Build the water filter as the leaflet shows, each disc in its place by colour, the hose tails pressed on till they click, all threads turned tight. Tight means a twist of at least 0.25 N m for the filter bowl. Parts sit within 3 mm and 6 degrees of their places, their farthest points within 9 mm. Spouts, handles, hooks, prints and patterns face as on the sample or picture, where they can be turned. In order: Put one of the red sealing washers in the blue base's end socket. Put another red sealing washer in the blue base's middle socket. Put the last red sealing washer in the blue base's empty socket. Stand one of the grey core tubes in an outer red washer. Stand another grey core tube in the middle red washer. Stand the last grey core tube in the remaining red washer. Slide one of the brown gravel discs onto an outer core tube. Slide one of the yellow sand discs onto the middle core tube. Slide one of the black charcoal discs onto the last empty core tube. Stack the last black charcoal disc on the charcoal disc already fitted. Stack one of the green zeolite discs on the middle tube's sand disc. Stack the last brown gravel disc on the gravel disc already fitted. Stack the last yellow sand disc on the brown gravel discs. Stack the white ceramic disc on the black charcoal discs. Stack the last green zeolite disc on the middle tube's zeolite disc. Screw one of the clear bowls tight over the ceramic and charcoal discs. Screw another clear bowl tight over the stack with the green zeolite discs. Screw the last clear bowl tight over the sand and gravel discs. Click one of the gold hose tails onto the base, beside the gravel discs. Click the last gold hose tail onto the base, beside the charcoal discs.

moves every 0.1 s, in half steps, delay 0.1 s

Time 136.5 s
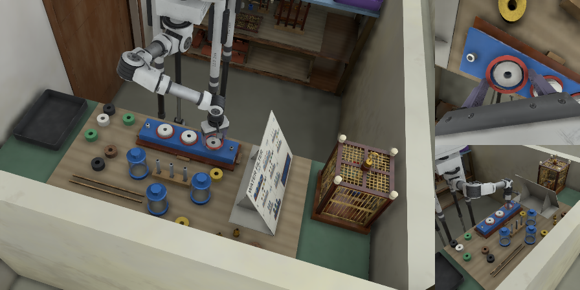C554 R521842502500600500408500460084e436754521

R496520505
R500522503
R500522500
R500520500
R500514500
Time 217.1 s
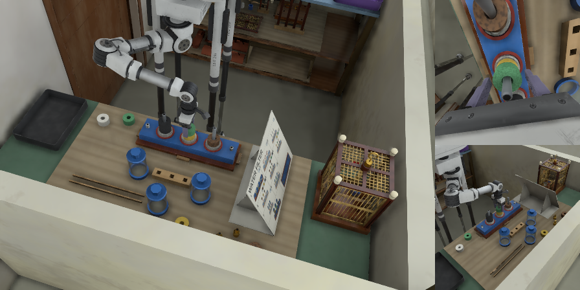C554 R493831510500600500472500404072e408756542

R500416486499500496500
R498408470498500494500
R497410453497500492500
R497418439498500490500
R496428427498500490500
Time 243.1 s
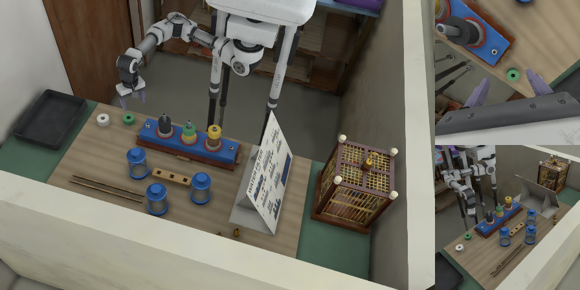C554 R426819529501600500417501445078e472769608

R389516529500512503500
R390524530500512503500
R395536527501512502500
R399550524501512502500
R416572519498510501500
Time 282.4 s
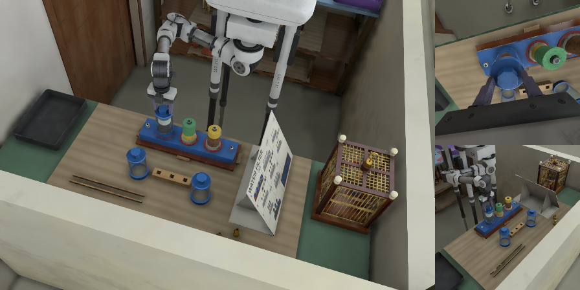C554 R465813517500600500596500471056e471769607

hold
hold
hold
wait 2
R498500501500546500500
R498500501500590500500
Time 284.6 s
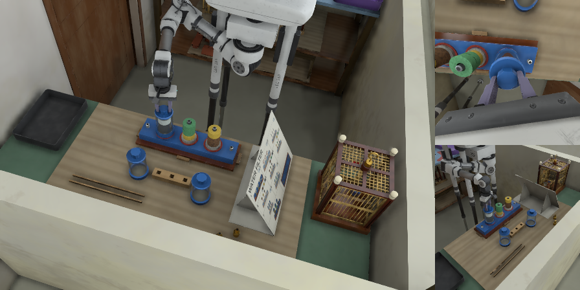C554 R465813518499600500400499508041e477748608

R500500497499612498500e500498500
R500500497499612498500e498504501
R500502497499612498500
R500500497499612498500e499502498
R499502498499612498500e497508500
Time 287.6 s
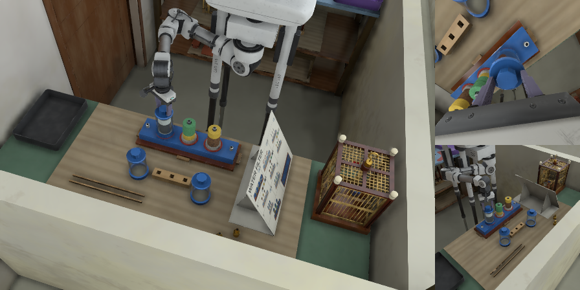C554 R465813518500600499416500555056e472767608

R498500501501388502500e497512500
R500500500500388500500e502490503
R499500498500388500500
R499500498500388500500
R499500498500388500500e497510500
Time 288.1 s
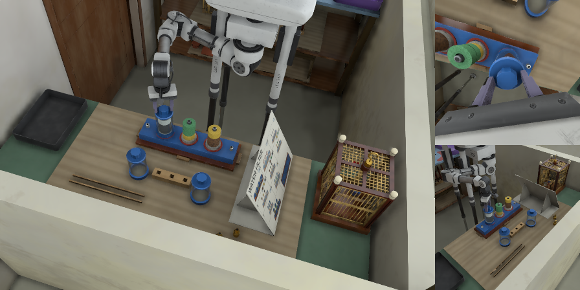C554 R465813518500600500405500468056e472767608

R500500500500388500500e503484505
R500500500500388503500
R500500500498388501500
R499500498500388500500e497512495
R499500498500388500500e503482500
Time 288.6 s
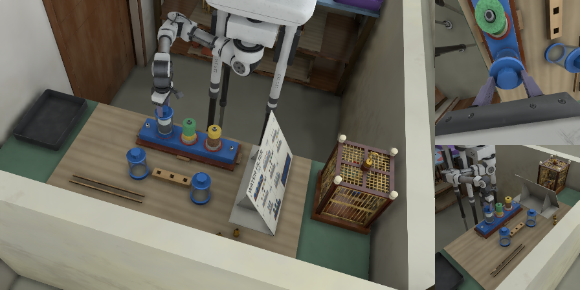C554 R465813518500600500477500403056e472769608

R499500498501388502500
R500500500501388502500
R502500499500388500500
R502500499500388500500
R500500500500394500500
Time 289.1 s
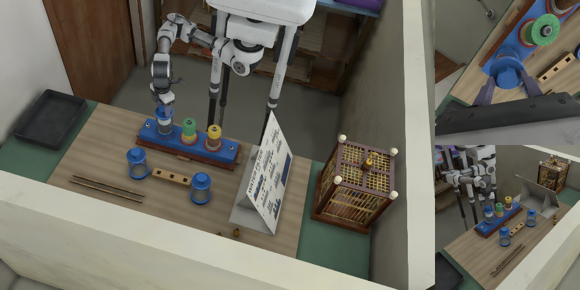C554 R465813517500600500577500436056e471771607

R500500500500432500500
hold
hold
R500500500500500500480
hold
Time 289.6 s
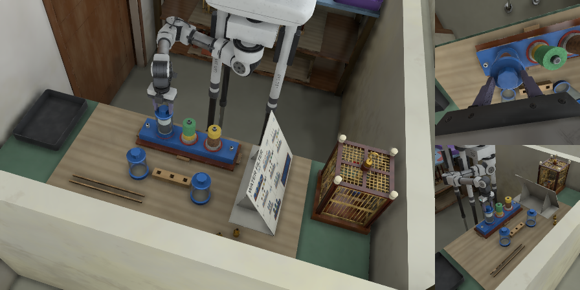C554 R465813517500600500596500471056e471773607

hold
hold
hold
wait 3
R498500501501544502504
R498500501501586502500
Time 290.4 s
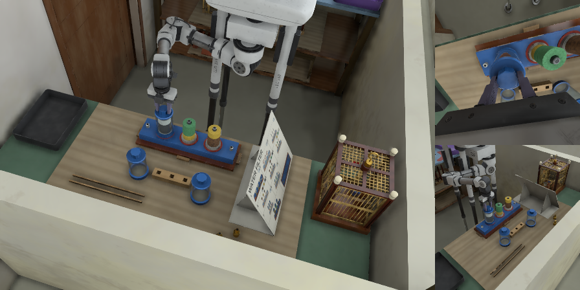C554 R465813517501600500595499469041e471772607

R498502501500606500500
R498502501500606500500
R498502501500606500500
R498502501502608499500
R500502500502608499500
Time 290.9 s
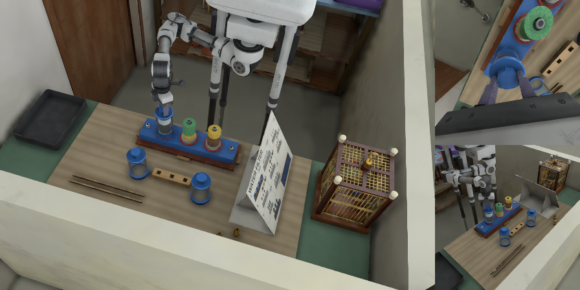C554 R464813517500600500531500405041e472767608

R500502500500608500500
R500502500500606500500
R500502500500604500500
R500502500500590500500
R502502499499572498500
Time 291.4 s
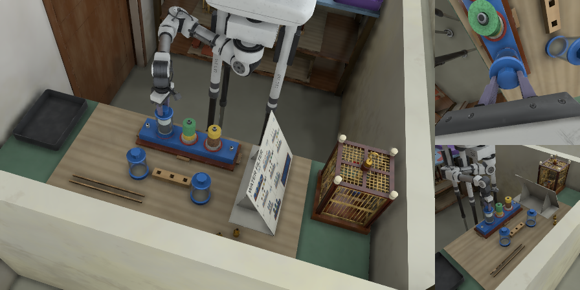C554 R464814518499600500441500419041e474760609

R502502499499550498500
R502502499499534498500
R499502498500522500500
hold
hold
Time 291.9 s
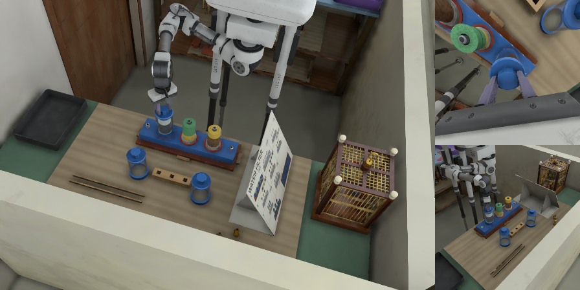C554 R465814518500600500418500442041e474758609

R498502501500506500515
hold
hold
R500500500
hold
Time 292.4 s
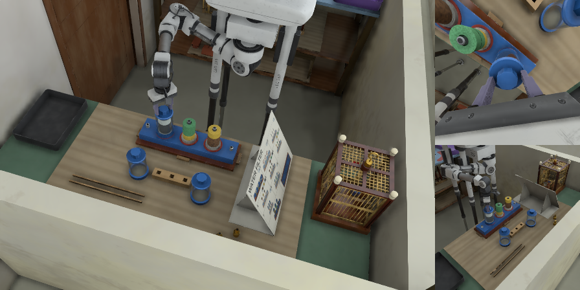C554 R465814518500600500417500444056e474758609

hold
R499478498500496500500
R498456494500492500508
R496442473500482500500
R493446449500470500500
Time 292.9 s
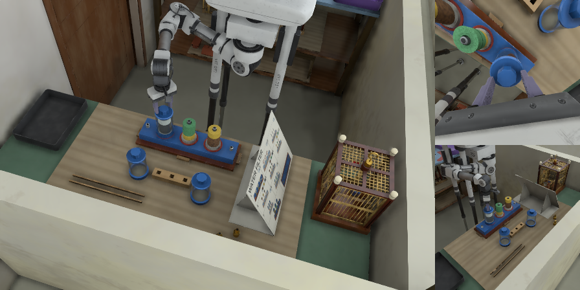C554 R464808517500600500419500442056e474755606

R489470425500464500500
R485500413500462500500
R478520408500460500500
R469528410500460500500
R456530416498460501500
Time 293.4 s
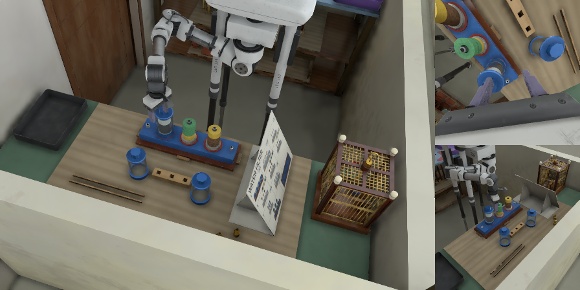C554 R461804499500600500440500420064e467755589

R448532422498460501500
R440532427498462501500
R435532431498462501500
R436534440498464501500
R443536450498468501500
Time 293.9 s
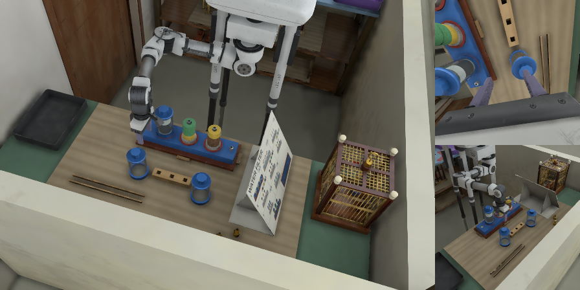C554 R446813476500600500474500403064e462763565

R461538469498478501500
R480534485498486501500
R491522497
hold
hold
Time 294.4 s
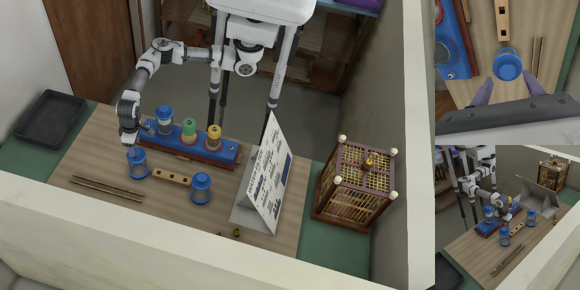C554 R440820471500600500489500401064e461767560

hold
R501508502
R503520500
R502530499
R500534500
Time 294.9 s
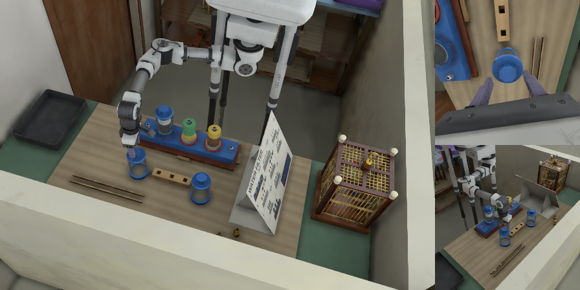C554 R440823471500600499489500401064e461768560

R500532500
R500524500
R500512500
hold
hold
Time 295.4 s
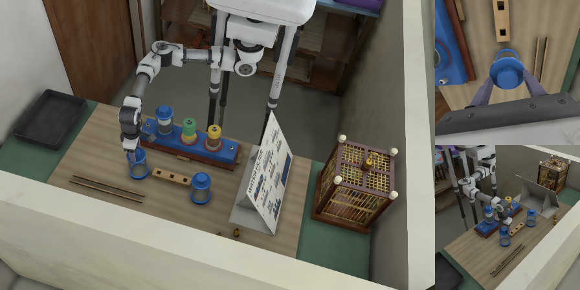C554 R440829471500600500489500401064e461771560

R500500500500500500472
hold
hold
hold
hold
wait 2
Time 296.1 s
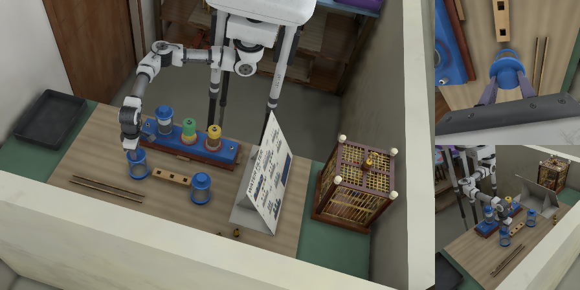C554 R440829471500600500489500401041e461771560

hold
R500480500500498500500
R501456502500496500500
R509426503500490500500
R520408508500486500500
R536402514501482502500
R553408519501476502500
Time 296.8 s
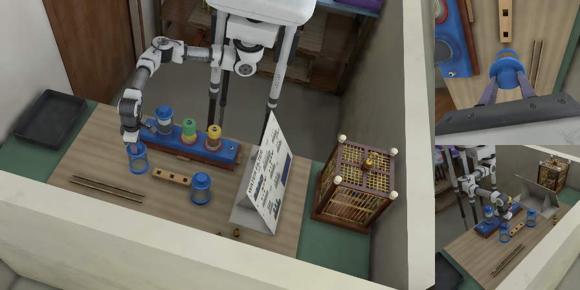C554 R442816471500600500495500400041e461765561

R570420524500472500500
R582432531500470500500
R588442536502470499500
R587446542502468499500
R583448549502466499500
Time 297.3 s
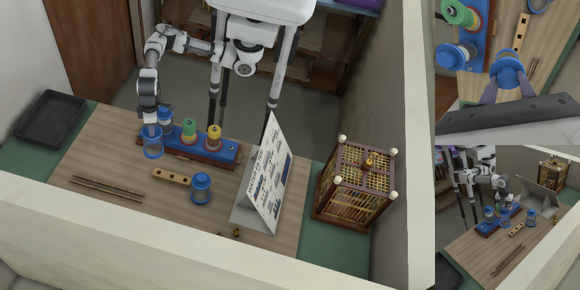C554 R462795479499600500522500402041e464753570

R579448557500468500500
R573448563500468500500
R570448569502468499500e515478553
R566450574500466497500e527460564
R563456576502466499500e528466568
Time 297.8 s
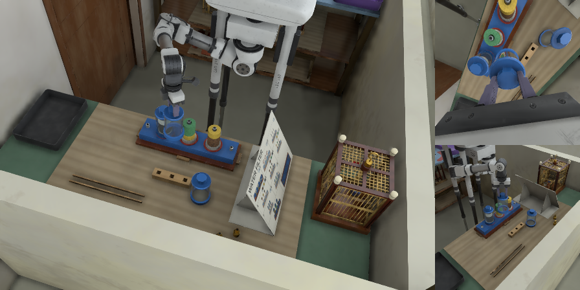C554 R481781495499600500550500413041e468747584

R555478572500468500500e519494560
R543504558500472500500
R524522534500482497500
R512528514500490497500e504506519
R504520502e506494513
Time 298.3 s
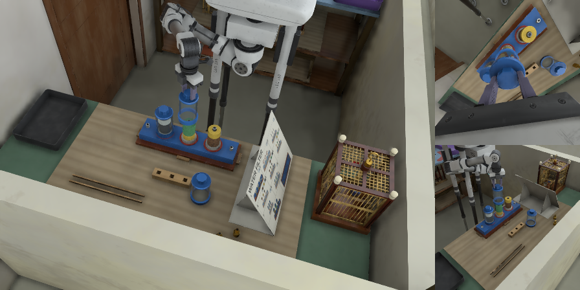C554 R492780510500600500568500427041e471748595

R500508500
hold
hold
hold
hold
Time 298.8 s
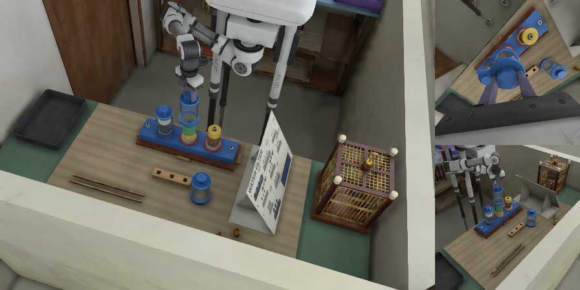C554 R492782510500600500569500428041e471747595

R503506500
R503518500
R503534500
R500548500
R500562500
R500570500e494528509
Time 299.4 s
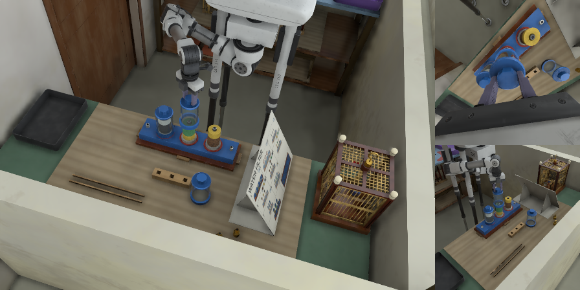C554 R493790510500600500569500428041e470753596

R500572500
R500568500
R500556500
R500542500
R501528502
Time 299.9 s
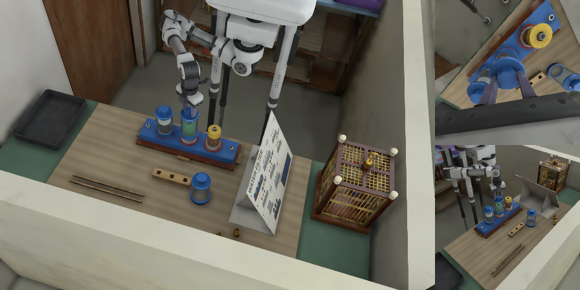C554 R493806509500600500569500428041e469759597

R501520502
R500512500
R500508500
hold
hold
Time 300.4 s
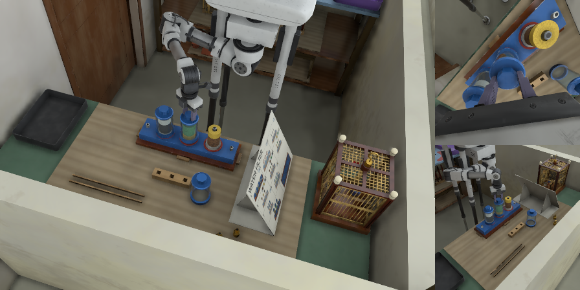C554 R492811510500600500569500428041e468761597

R501504502502544499500
R501504502502588499500
R501504502502610499500
R502504503502610499500
R502504503502612499500
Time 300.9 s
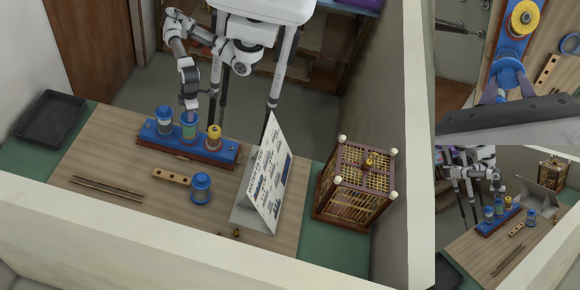C554 R492811510499600500507500400041e470754598

R502504503502612499500
R502504503502612499500e508478501
R502504503500612497500e507488503
R504502502500612497500e501498502
R504502502502612499500e500498503
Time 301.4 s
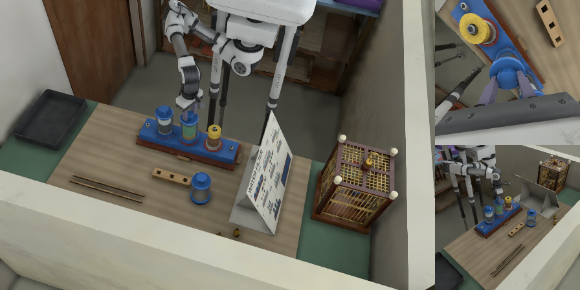C554 R492811510500600500427499432041e473748599

R504502502502610499500e497506500
R504502502502610499500e498502501
R504502502500612497500e497506500
R506502501500612497500e498502501
R506502501500612497500e502496499
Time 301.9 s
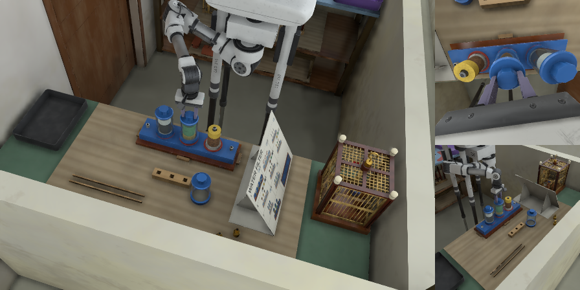C554 R493811510499600500403499524041e473748599

R506502501500612497500e498504501
R504500499500612497500e498502501
R504500499499612498500e496510501
R504500499499612498500
R504500499499610498500e498504501
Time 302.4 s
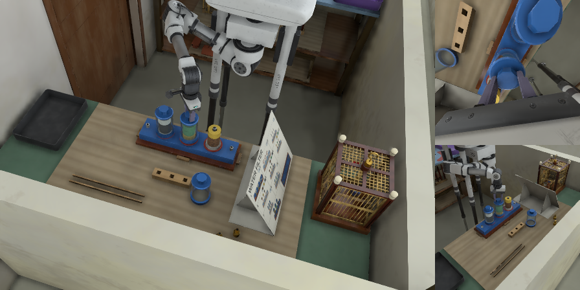C554 R493811510499600501477499597041e473747598

R503500498499610498500e500502503
R502500499499612498500e495514503
R502500499499612498500e501500504
R502500499499604498500
R502500499497568500500
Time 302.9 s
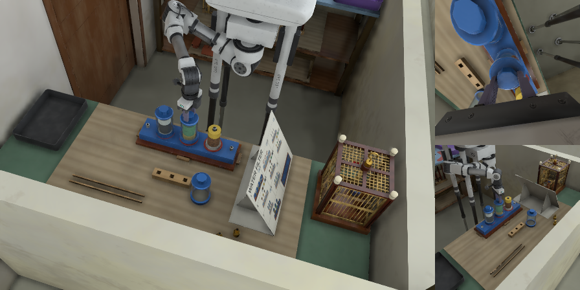C554 R493812510500600501561500579041e472748598

hold
hold
hold
R502500499500500500515
hold
hold
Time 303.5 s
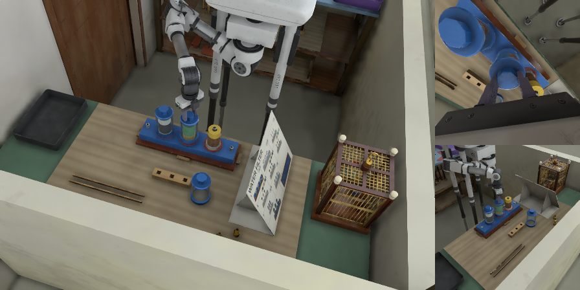C554 R493812510500600501576500565041e474744598

hold
hold
hold
R500500500498476501500
R501500502498432501500
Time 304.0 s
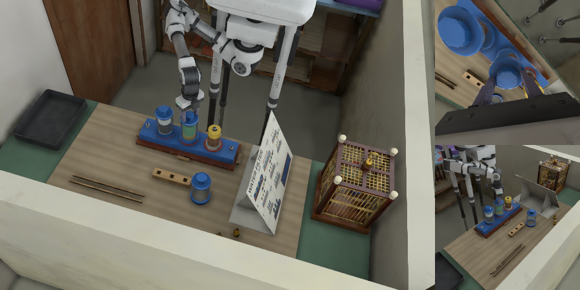C554 R493812509500600500575500566056e474744598

R501500502500400500500e480550499
R501500502500390500500
R500500500500388500500
R498500501500388500500
R498500501500388500500
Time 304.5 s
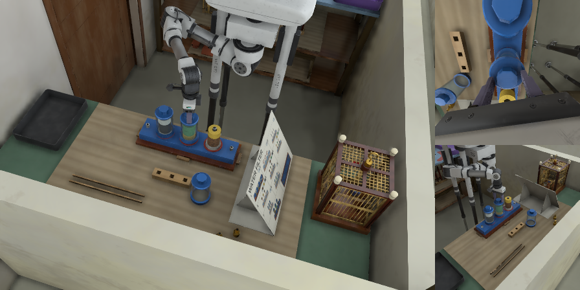C554 R493812510500600500485500599056e469757598

R498500501500388500500
R501500502500388500500
R500500500498388501500
R498500501498388501500e499512498
R498500501501388502500e499500498
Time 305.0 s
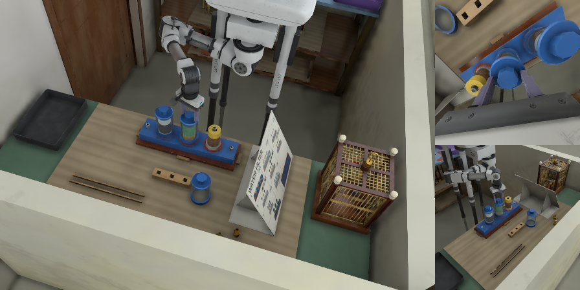C554 R493812510500600500408500540056e467766597

R498500501501388502500
R500500500500388500500e500500500
R498500501500388500500e501500502
R498500501500388500500e501498502
R499500498500388500500e500498500
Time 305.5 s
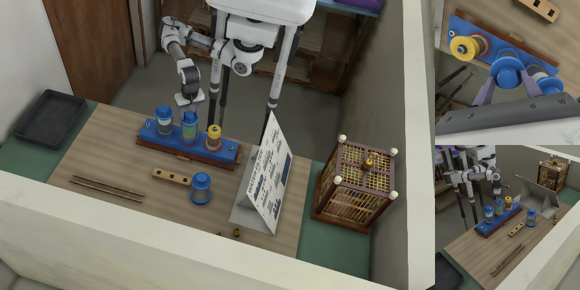C554 R493812510500600500417500444056e467767597

R499500498500388500500e498504501
R499500498500388500500e501492502
R499500498500388500500e500498500
R499500498500388500500e498508497
R500500500500388500500e501496502
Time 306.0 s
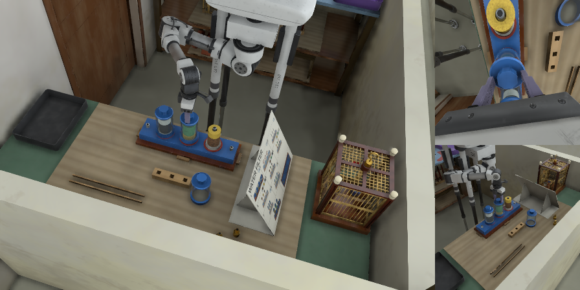C554 R492812510500600500493500400056e467766597

R500500500500388500500e501494502
R500500500500388500500
R500500497500388500500e499498498
R500500497500388500500
R502500499498388501500e497518495
